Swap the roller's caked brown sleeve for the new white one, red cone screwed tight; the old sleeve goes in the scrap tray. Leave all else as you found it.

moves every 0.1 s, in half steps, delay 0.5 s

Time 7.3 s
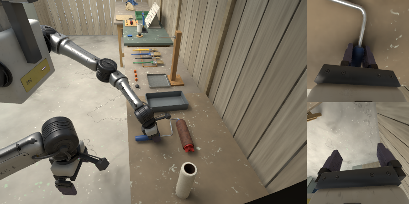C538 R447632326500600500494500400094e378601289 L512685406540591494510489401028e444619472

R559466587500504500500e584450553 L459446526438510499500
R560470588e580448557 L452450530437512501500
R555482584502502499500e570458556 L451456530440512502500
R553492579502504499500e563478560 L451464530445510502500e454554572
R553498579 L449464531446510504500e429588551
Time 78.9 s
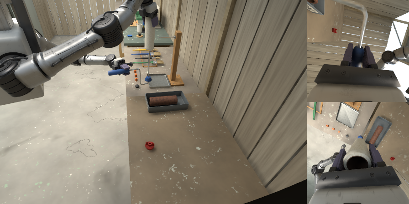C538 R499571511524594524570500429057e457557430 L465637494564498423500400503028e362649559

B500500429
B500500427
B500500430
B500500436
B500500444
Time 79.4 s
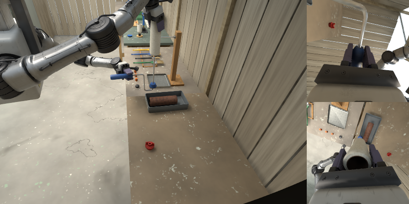C538 R510570485528594520557500418057e453557409 L473637473550497413500400503028e384649554

B500500456
B500500469
B500500484
hold
hold
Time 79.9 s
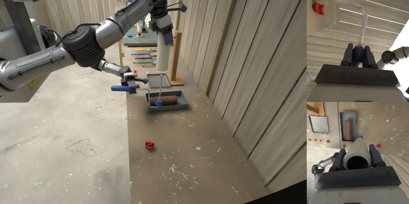C538 R516570441532594512534500406057e443557383 L478637439526497403501400503028e412649540

hold
hold
R500502500
R501518502
R503538501 L500502500
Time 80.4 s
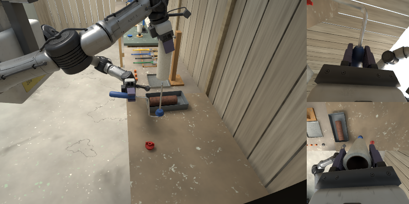C538 R516571427533594509527500404057e440557378 L478637428518498402501400503028e418649536

R502564499 L500520500
R502584499 L500540500
R500598500 L500556500
R500602500e508550469 L500564500
R498602501 L500560500
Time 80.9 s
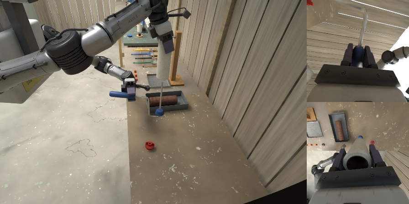C538 R516573428533594509527500404057e440559376 L478637428518498402501400503028e418650536

R499600498 L500550500
R500600500 L500538500
R500600500 L502528499
R498600501e504550491 L502514499
R500596500e501546493 Le501498502
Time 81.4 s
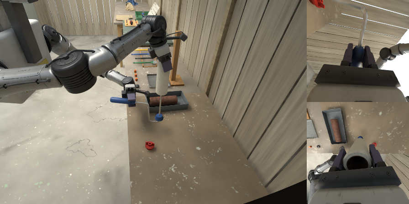C538 R516597428533594509527500404057e443573368 L478650429518497402501400503028e411658531

R500582500e502538499
R500568500
R500550500
R500540500
R500522500
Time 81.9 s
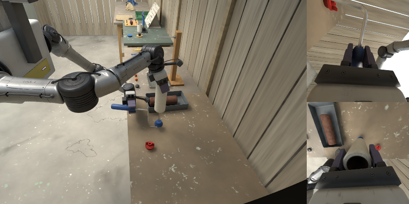C538 R516625428533594509527500404057e444587365 L478657428518497402501400503028e409661529

hold
hold
hold
R500504500499500498500
R500508500
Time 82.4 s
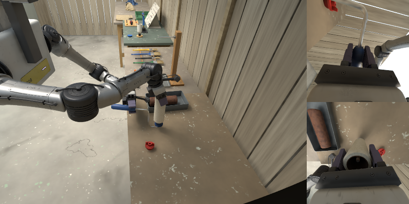C538 R516640428533594509527500404057e444595364 L478657428518497402501400503028e409661529

R502512499
R501512497
R499512498
R499512498497500499500
R500510500
R502510499
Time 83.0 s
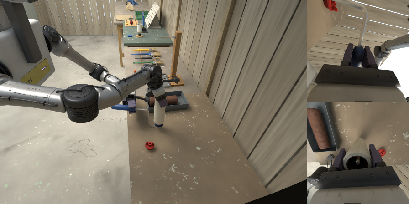C538 R516642428534594509527499404057e444595364 L478657428518497402501400503028e409661529

R502510499
R500508500
hold
hold
R500500500
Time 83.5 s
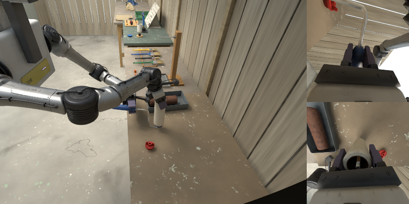C538 R516645428534594509527499404057e444597365 L478657428518497402501400503028e409661529

hold
L500498500
hold
hold
hold
R500500500500500500521
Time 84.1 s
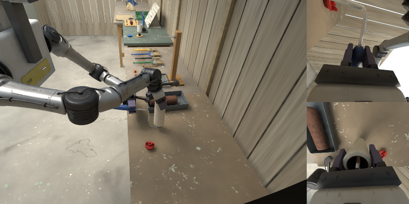C538 R516645428534594509527499404057e444597365 L478657428518497402501400503028e409661529

hold
hold
hold
hold
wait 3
R497492499
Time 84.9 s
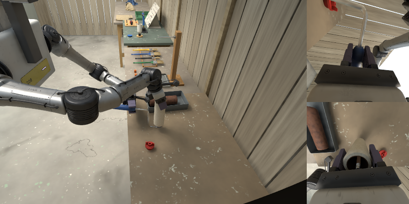C538 R516645428534594509527499404059e444597365 L478657428518497402501400503028e409661529

R492474497
R483450493
R472424490
R457428475499504503500
R438460447500512509500
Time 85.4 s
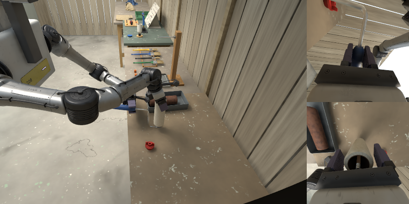C538 R516645428534594509527499404078e444597364 L478657428518498402501400503028e409661529

R430494422501518515500e476492411
R435510406500522518500e469496410
R458516398499522519500e467502420
R493518395501522520500e474508441
R520530404501522520500e480516463
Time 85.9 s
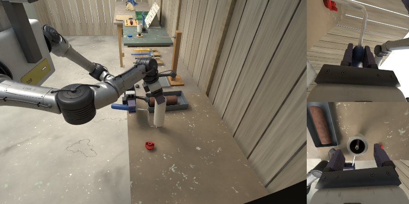C538 R508630423533594508525499403078e442590353 L478657429518498402501400503028e409661529

R528556424499524519500e495524491
R520584456499524519500
R510602488499524519500
R504606507498520514500
R504608512499516512500
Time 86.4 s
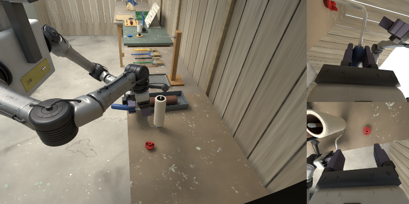C538 R498633398519598503505503400078e434591335 L478657428518498402501400503028e409661529

R504594512499512507500e507542535
R503570510499506503500
R503542505
R501520502
R500504500500500500500
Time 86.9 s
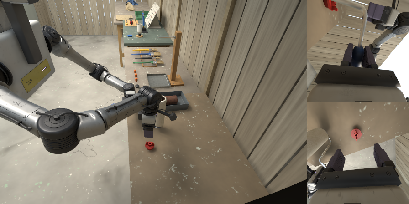C538 R502658391503600500484501401078e437604341 L478657429518498402501400503028e410661530

hold
hold
R502514499500500500467
R503532501
R501544502
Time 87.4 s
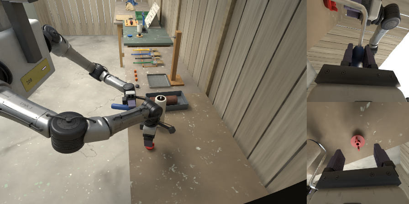C538 R502671392500600500480500402078e437609345 L478657428518498402501400503028e409661529

R501544502
R500540500
R500528500
R500514500
R502504499
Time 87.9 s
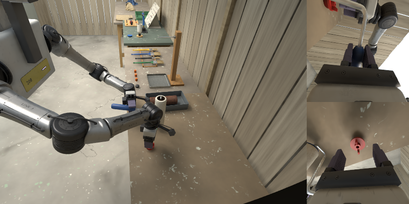C538 R502677392500600500480500402064e437612347 L478657428518498402501400503028e409661529

hold
hold
R500498500500500500460
R500498500500500500460
R500500500500502500460
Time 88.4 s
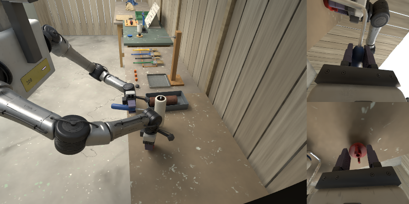C538 R502683392500600500480500402045e437616349 L478657428518498402501400503028e409661529

R500500500500500500460
R500500500500500500466
hold
hold
hold
hold
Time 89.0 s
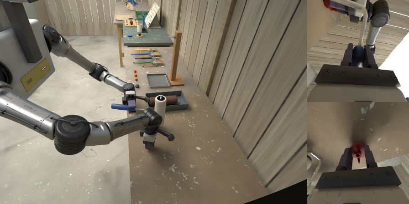C538 R502683392500600500480500402025e437616349 L478657428518498402501400503028e409661529

hold
R500480500
R501454502
R503424501e508456485
R502402499
R502386499
R502384499499496503500
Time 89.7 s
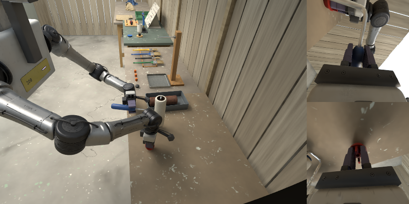C538 R502682392500600500480500402017e437615348 L478657429518498402501400503028e409661529

R500384500499474503500
R501388502500450500500e503436492
R500400500500426500500
R502410499501410502500
R502416499501404502500
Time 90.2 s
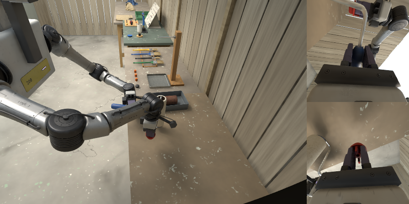C538 R503656392500600500481500402017e438602343 L478657428518498402501400503028e409661529

R503420505500402500500
R508438523500400500500e509464527
R515460546500402500500e515476546
R523482565500402500500e522486568
R527496576500402500500e522494581
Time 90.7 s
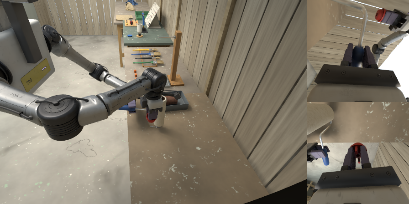C538 R503629392500600500548500412017e438588343 L478657428518498402501400503028e409661529

R528502580500402500500e520498589
R528502580500402500500e517496597
R528500580502404499500
R527502576502412499500
R519512558500438500500
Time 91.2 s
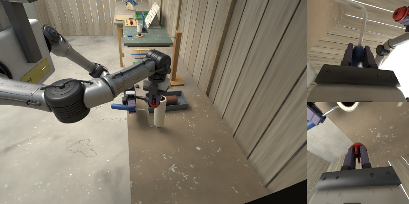C538 R507619405499600500599501485017e443582357 L478657428518497402501400503028e409661529

R511520535500468500500
R505516513
R502506504
hold
hold
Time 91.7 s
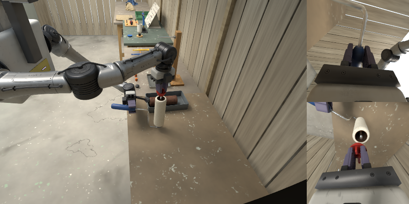C538 R514621425499600500580501560017e445582383 L478657429518498402501400503028e409661529

hold
R501504497499500498500
R501508497501500497500
R498512496
R498512496502500499500
R499510498
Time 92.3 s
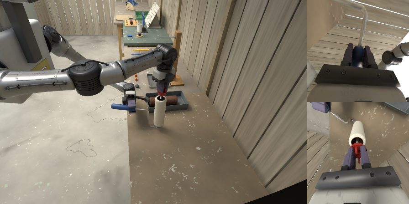C538 R514623427499600500578501563017e445583386 L478657428518498402501400503028e409661529

R500510500
R500512500
R500512500
R502512499 L500500500
R500512500
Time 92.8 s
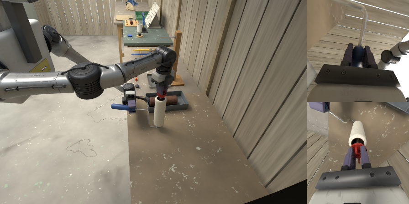C538 R514625426500600501577499563017e445585383 L478657428518498402501400503028e409661529

R502512499
R502510499
R502510499
R500512500
hold
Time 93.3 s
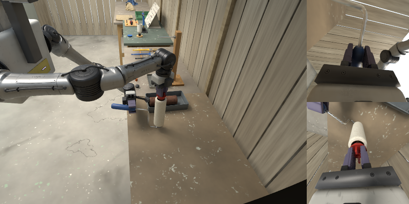C538 R514629427500600501577499563017e445587382 L478657428518498402501400502028e409661529

hold
R502502499500548500500
R502502499500598500500e500496500 Le500500500
R502502499500618500500
R502502499500622500500
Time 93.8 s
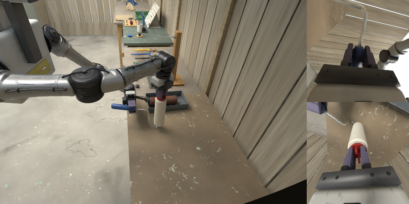C538 R514631427500600501577499563017e445589382 L478657428518498402501400503028e409661529

R502502499500620500500
R502502499500620500500e496498497
R502502499500620500500
R500502500500622500500
R500502500500622500500
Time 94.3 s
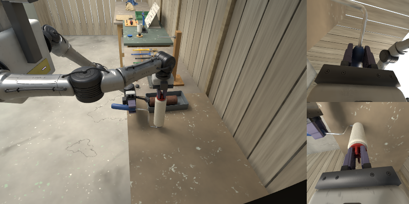C538 R514631427500600501599500490017e445588382 L478657428518498402501400502028e409660529

R500502500500620500500e500500500
R502502499500620500500
R500502500500620500500
R500502500500620500500e501500497
R500502500500620500500
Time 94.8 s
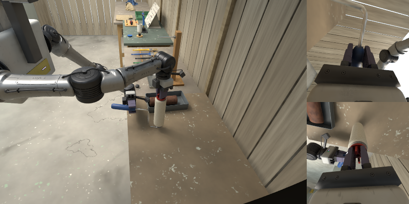C538 R514631427500600501535501406017e445589382 L478657428518497402501400503028e409661529

R500502500500620500500
R500502500500618500500e500498500 Le500502500
R500502500500620500500
R501502502500620500500
R501502502500620500500
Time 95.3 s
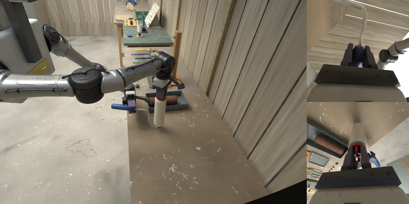C538 R514631426500600501431501428017e445589382 L478657428518497402501400503028e409660529

R501502502500610500500e502500499
R500502500502570499500
hold
R500502500499504498500
hold
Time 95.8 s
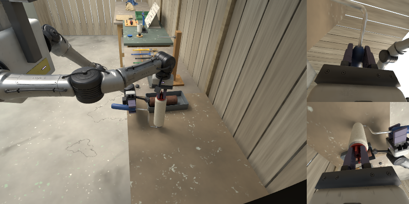C538 R514631427500600500404500529017e445589383 L478657428519497402501400503028e409661529

hold
R500500500500500500500
hold
hold
hold
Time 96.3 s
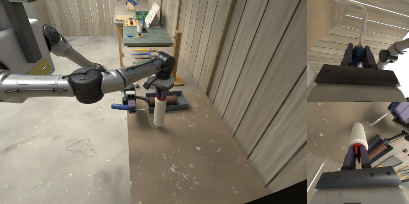C538 R514631426500600501418500558017e445589382 L478657428518497402501400503028e409661529

R500500500500496500537
R503502501500492500500
R503502501499490498500
R500502500499484498500
R499500498500448500500
R500500500500408500500
R501500502500388500500
R500500500500384500500e502496499
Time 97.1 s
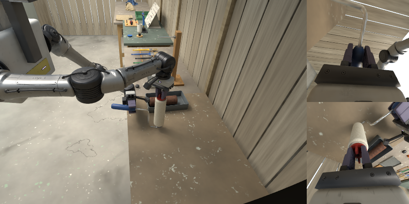C538 R514632427501600501416500554029e445589382 L478657428518497402501400503028e409661529

R500500500499384498500
R502500499499384498500
R500500500500382500500
R500500500500382500500e500496500 Le502500499
R500500500499384498500
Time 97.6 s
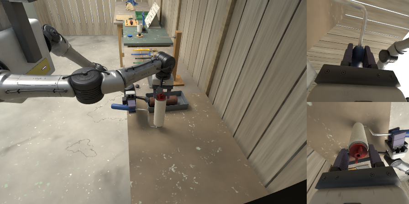C538 R514632427500600501403500477054e445589382 L478657428518497402501400503028e409661529

R500500500499384498500
R500500500500384500500
R500500500500382500500e501498502
R501500502499382498500
R500500500499384498500
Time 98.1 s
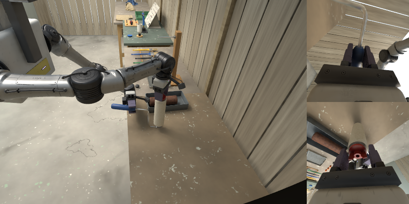C538 R514632426501600501475501403054e445589382 L478657428518497402501400503028e409660529

R500500500499384498500
R500500500497384499500e500494500
R500500500498384501500
R501498502500384500500
R502500499500382500500
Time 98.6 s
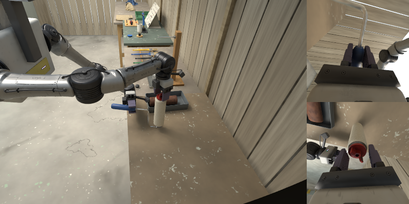C538 R514632427501600501574500433054e445589382 L478657428518497402501400503028e409660529

R502500499499382498500
R500500500499384498500e501494497 Le500502500
R500500500499384498500
R500498500500382500500
R500500500500382500500
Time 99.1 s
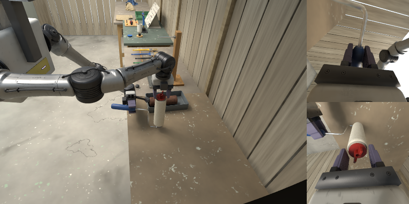C538 R514632427500600501594500533054e445589382 L478657428518497402501400503028e409660529

R500500500500384500500
R500500500500392500500e500494500 Le500502500
R500500500499432498500
R502500499499474498500
hold
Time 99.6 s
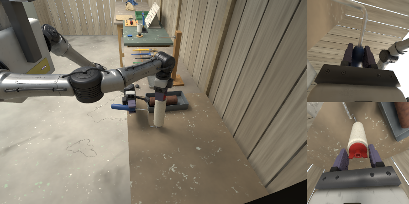C538 R514632427501600501514499599054e445589382 L478657428518497402501400503028e409660529

hold
R500500500500502500460
R500500500500500500460
R500500500500500500460
hold
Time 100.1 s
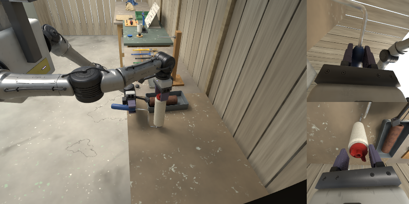C538 R514632426501600500463500593054e445588382 L478657428518497402501400503028e409661529

hold
R500500500500500500460
R500500500500508500490
R500500500501548502490
R500502500501588502490
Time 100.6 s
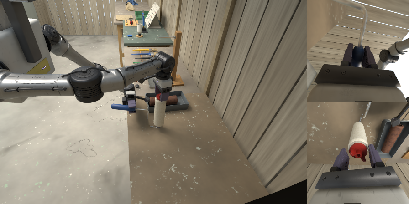C538 R514632427501600500463500593046e445588382 L478657428518498402501400503028e409661529

R500500500500570500473
R500500500
R502500499500504500500
hold
R500500500
